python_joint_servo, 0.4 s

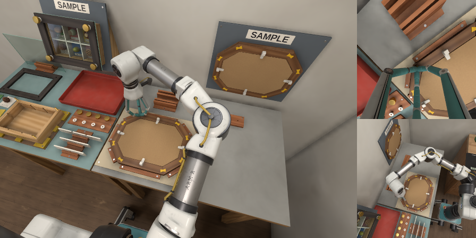R joints 122 14 -99 75 -73 90 37, 608 59 890, 0 0 -100, -92 -39 0, 0, tips 0 -3 199, 4 4 198, -5 4 198. Torso joints 173. Base. Camera 186 -238 1583, 53 13 -84, 25 -97 1
arm.servo_j([2.127, 0.244, -1.724, 1.312, -1.268, 1.576, 0.642])
arm.gripper.move(0.000)
arm.move_thumb(0.000, -0.003, 0.199)
arm.move_index(0.004, 0.004, 0.198)
arm.move_middle(-0.005, 0.004, 0.198)
torso.move(0.173)
base.move(0.000, 0.000, 0.000)

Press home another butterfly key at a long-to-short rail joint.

arm.servo_j([2.136, 0.243, -1.719, 1.311, -1.263, 1.587, 0.643])
arm.gripper.move(0.014)
arm.move_thumb(0.000, 0.011, 0.194)
arm.move_index(-0.013, -0.007, 0.191)
arm.move_middle(0.012, -0.007, 0.192)
